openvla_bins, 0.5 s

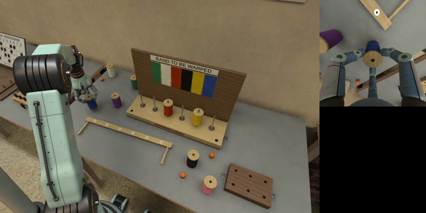R -369 -46 941, 4 66 75, -99 -6 11, 40, tips 0 -28 146, 24 14 146, -25 14 146. Base. Camera 753, -4 -66 -75

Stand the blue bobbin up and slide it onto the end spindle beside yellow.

209 131 82 128 128 128 45 128 128 128 128 128 128 128 128 128 128 128 128
